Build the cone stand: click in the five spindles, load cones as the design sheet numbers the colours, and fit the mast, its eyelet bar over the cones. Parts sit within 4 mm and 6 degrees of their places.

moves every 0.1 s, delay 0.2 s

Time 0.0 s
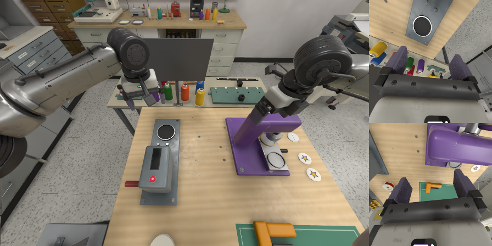C556 R569579311500600500596500528094e641546273 L469581327500600500404500471094e414546268 E483555

hold
R500499500 L500499500
R500496500e500496500 L500496500e500496500
R500491500e500491500 L500491500e500491500
R500487500e500486500 L500487500e500487500
R500484500e500483500 L500484500e500483500
R500480500e500480500 L500480500e500480500
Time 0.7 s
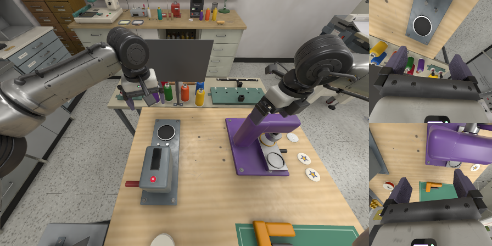C556 R569579311500600500596500528094e641545273 L469581327500600500404500471094e414545268 E483555

R500476500e500478500 L500476500e501478500
R500474500e499478500 L500475500e501478500
R500477500e499480501 L500477500e501479500
R500480500e500481501 L500480500e500480500
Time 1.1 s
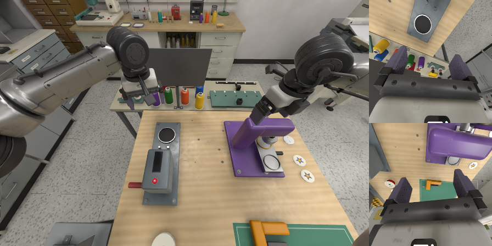C556 R569578311500600500596500528094e641545273 L469580327500600500404500471094e414544268 E483555

R500480500e500479500 L500479500e500479500
R500480500e500479500 L500480500e500479500
R500480500e500479500 L500480500e500480500
R500479500e500479500 L500479500e500480500
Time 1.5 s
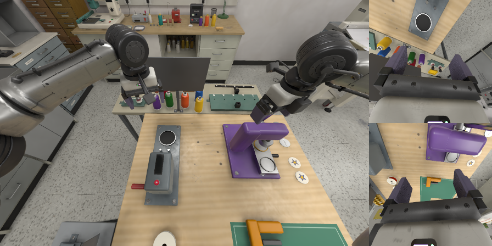C556 R569577311500600500596500528094e641545273 L469579327500600500404500471094e414544268 E483555

R500479500e500479500 L500479500e500479500
R500479500e500479500 L500479501e501479500
R500482500e500481500 L500482500e500481500
R500482500e500482500 L500482500e500481500
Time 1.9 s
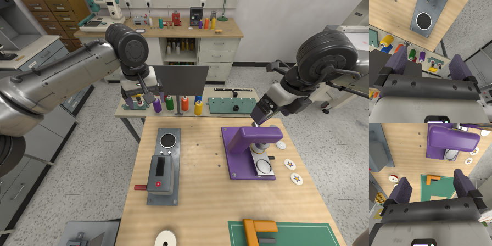C556 R569577311500600500596500528094e641545273 L469579327500600500404500471094e414544268 E483555

R500482500e500482500 L500482500e500481500
R500481500e500481500 L500480500e500481500
R500481500e500481500 L500481500e500481500
R500481500e500481500 L500481500e500481500
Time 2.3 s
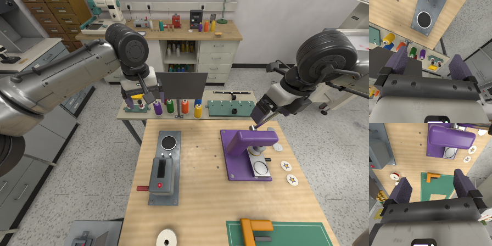C556 R569577311500600500596500528094e641545273 L469579327500600500404500471094e414544268 E483555

R500481500e500481500 L500481500e500481500
R500481500e500481500 L500481500e500481500
R500482500e500481500 L500482500e500482500
R500482500e500482500 L500482500e500482500
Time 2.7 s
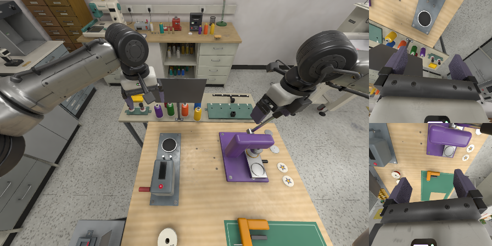C556 R569577311500600500596500528094e641545273 L469579327500600500404500471094e414544268 E483555

R500481500e500482500 L500481500e500482500
R500482500e500482500 L500482500e500482500
R500482500e500482500 L500482500e500482500
R500482500e500482500 L500482500e500482500
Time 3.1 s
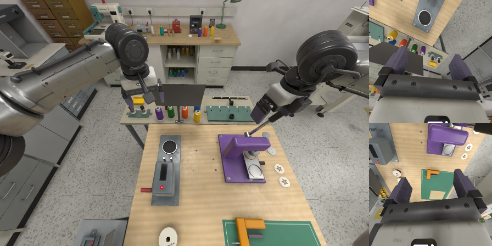C556 R569577311500600500596500528094e641545273 L469579327500600500404500471094e414544268 E483555

R500482500e500482500 L500482500e500482500
R500482500e500482500 L500482500e500482500
R500483500e500482500 L500483500e500482500
R500483500e500482500 L500483500e500482500
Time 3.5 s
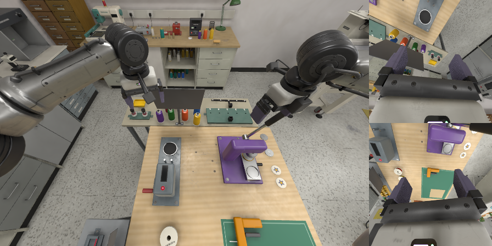C556 R569577311500600500596500528094e640545273 L469579327500600500404500471094e414544268 E483555

R500483500e500482500 L500483500e500482500
R500484500e500483500 L500484500e500483500
R500487500e501484500 L500487500e499485501
R500492500e501488500 L500492500e499490501
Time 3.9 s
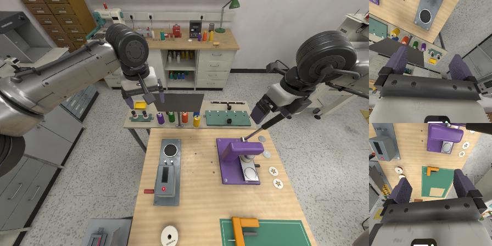C556 R569577311500600500596500528094e641545273 L469579327500600500404500471094e414544268 E483555

R500496500 L500496500
hold
hold
hold
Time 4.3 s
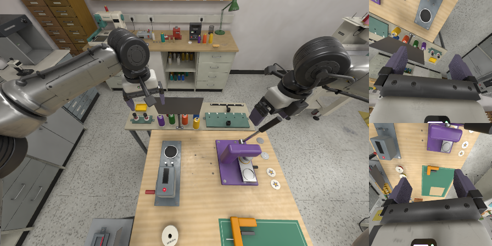C556 R569579311500600500596500528094e641546273 L469581327500600500404500471094e414546268 E483555

hold
hold
B503499503
B509497510
B517495518
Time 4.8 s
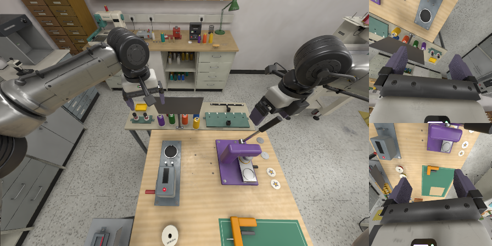C556 R569579311500600500596500528094e641546274 L469581327500600500404500471094e414546269 E483555

B525492526
B533488534
B539485541
B545482547
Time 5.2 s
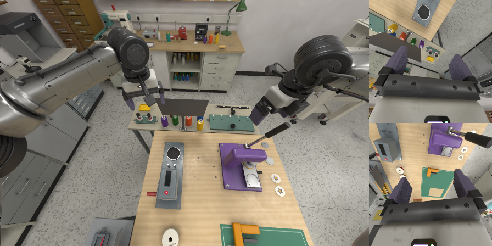C556 R569579311500600500596500528094e640546277 L469581327500600500404500471094e413546269 E483555

B550479552
B554474557
B557469561
L501500500 B558466564
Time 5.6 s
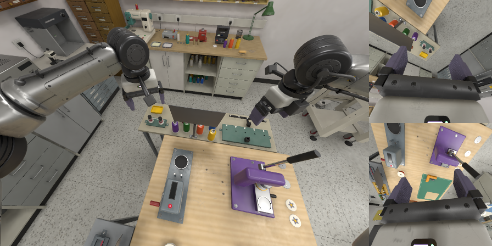C556 R569579311500600500596500528094e640546280 L469581327500600500404500471094e413546269 E483555

B558462566
B556458566
B554456565
B551455564
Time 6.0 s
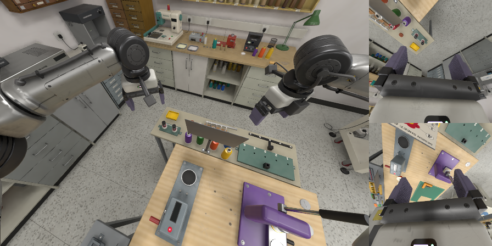C556 R569579311500600500596500528094e640546280 L469581327500600500404500471094e414546269 E483555

B546455562
B541455558
B535457553
B530461548
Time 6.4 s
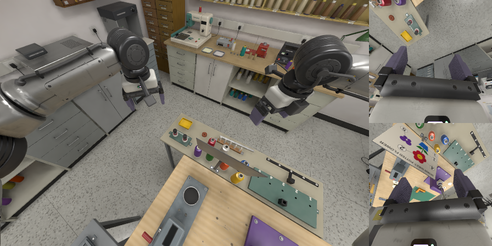C556 R569579311500600500596500528094e641546279 L469581327500600500404500471094e414546269 E483555

B525466542
B519470535
B514476528
B510483520
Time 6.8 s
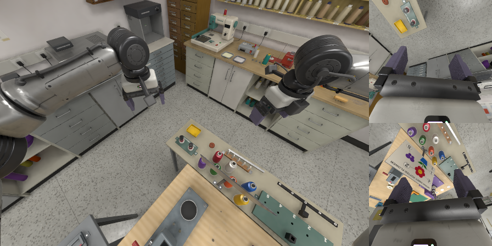C556 R569579311500600500596500528094e641546276 L469581327500600500404500471094e414546268 E483555

B506490512
B502496505
B502495506
B506489512
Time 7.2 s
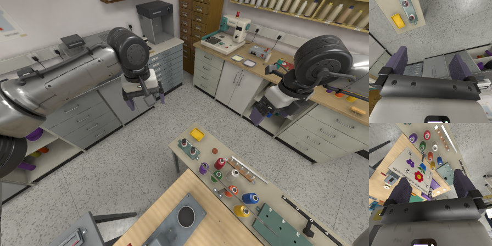C556 R569579311500600500596500528094e641546273 L469581327500600500404500471094e414546268 E483555

B510481521
B513473529
B516466537
B519459544
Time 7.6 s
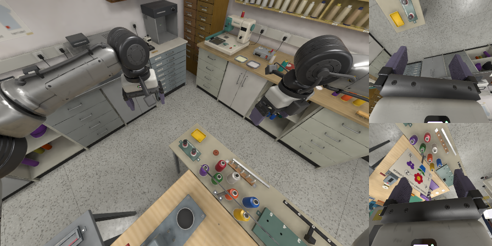C556 R569579311500600500596500528094e641546276 L469581327500600500404500471094e414546268 E483555

B520452550
B520446554
B519441558
B518437562
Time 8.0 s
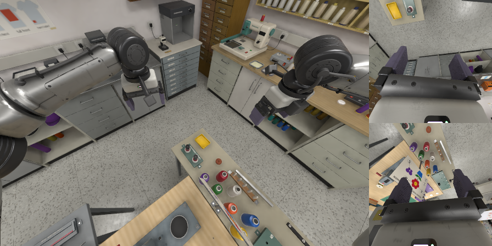C556 R569579311500600500596500528094e642546278 L469581327500600500404500471094e415546268 E483555

B516433565
B513431566
B509431566
B506431565
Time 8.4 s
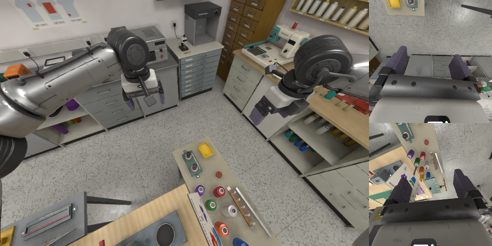C556 R569579311500600500596500528094e642546278 L469581327500600500404500471094e415546267 E483555

B502433562
B499437559
B497442556
B494448552
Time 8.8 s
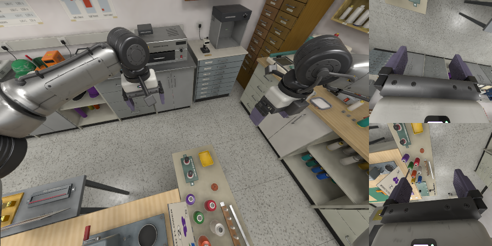C556 R569579311500600500596500528094e642546277 L469581327500600500404500471094e415546267 E483555

B493454546
B493461538
B493469531
B494477524
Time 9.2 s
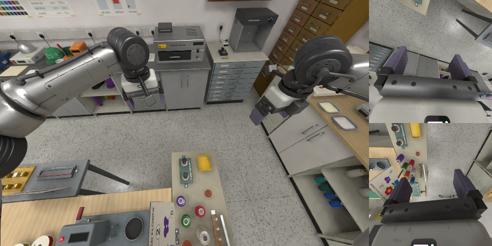C556 R569579311500600500596500528094e642546275 L469581327500600500404500471094e415546267 E483555

B496485516
B498493508
B499496504
B497492508
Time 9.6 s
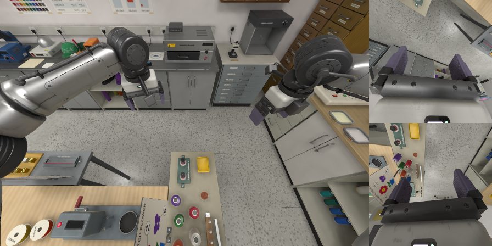C556 R569579311500600500596500528094e641546273 L469581327500600500404500471094e414546268 E483555

B495484517
B493475526
B489468533
B485462540
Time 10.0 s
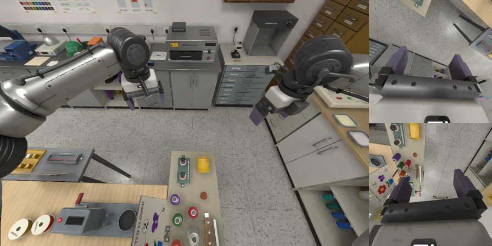C556 R569579311500600500596500528094e642546275 L469581327500600500404500471094e415546267 E483555

B483455546
B479450552
B474446557
B471444561
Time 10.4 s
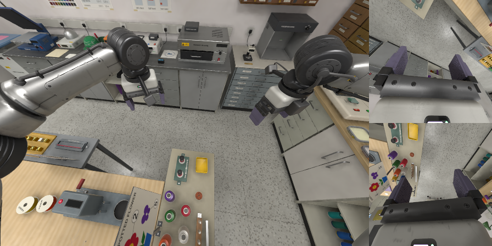C556 R569579311500600500596500528094e642546275 L469581327500600500404500471094e415546266 E483555

B467442564
B462442565
B458443566
B456445566
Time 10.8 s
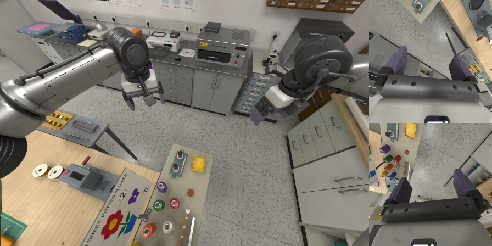C556 R569579311500600500596500528094e642546275 L469581327500600500404500471094e415546264 E483555

B455448565
B454452562
B455458559
B457463555
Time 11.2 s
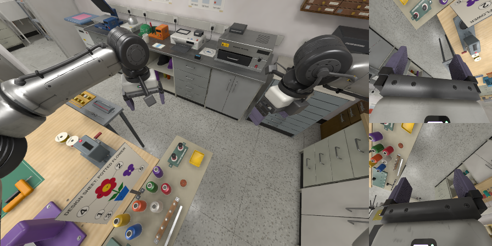C556 R569579311500600500596500528094e642546274 L469581327500600500404500471094e415546264 E483555

B460469549
B464475543
B469480536
B475484529
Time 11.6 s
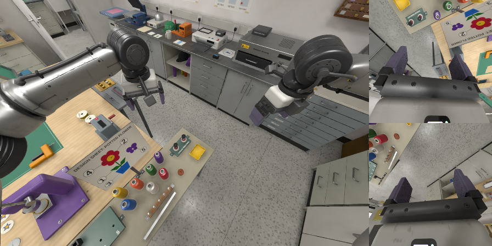C556 R569579311500600500596500528094e641546274 L469581327500600500404500471094e414546266 E483555

B482489522
B488494514
hold
hold
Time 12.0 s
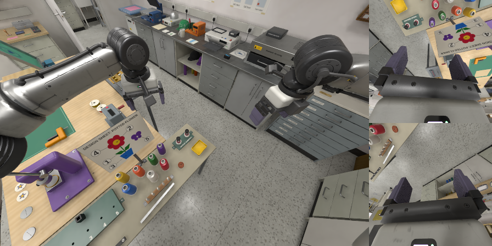C556 R569579311500600500596500528094e641546273 L469581327500600500404500471094e414546268 E483555

hold
hold
hold
hold
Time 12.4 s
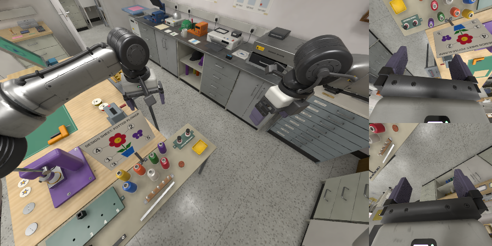C556 R569579311500600500596500528094e641546273 L469581327500600500404500471094e414546268 E483555

E508502
E529507
E561515
E595523
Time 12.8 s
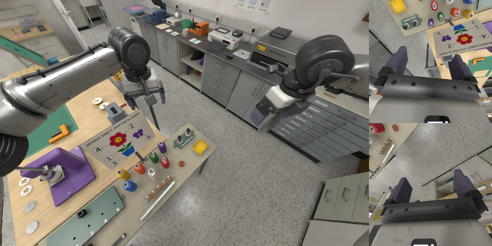C557 R572579309500600500597500525094e642546268 L472581329500600500403500475094e415546272 E486556

E622529
E636532
E635532
E619528
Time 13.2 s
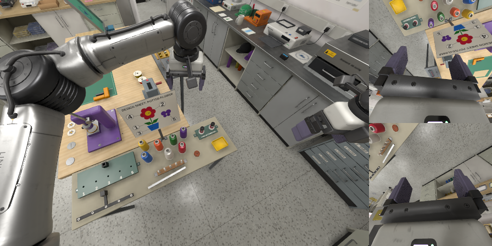C563 R599577271500600500598500479094e643544204 L518579334500600500402500521094e442544308 E512562

E591522
E556513
hold
hold
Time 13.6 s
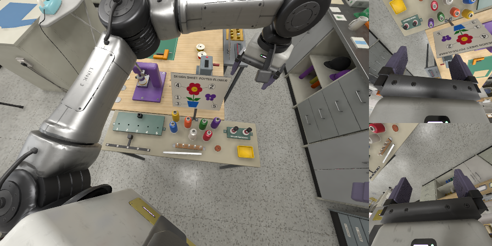C569 R605575228500600500579500439094e617543148 L559577319500600500420500560094e479542329 E537568

hold
hold
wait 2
L495509499500499500460
L489519497500498500460
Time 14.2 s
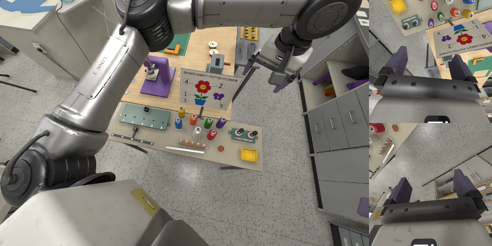C569 R605575225500600500577500436094e614543144 L562577317500600500423500563094e482542330 E539569

L483531496500496500460
L479538495500495500500
L476544494500495500500
L476545493500495500460e479519512
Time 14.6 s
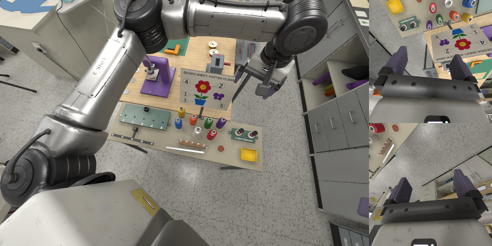C569 R605575225500600500577500436094e614543144 L556589315500600501419500559085e476549334 E539569

L476545493499495500460
L475545494499495500460
L475546494500495501467
L476546494500495500500
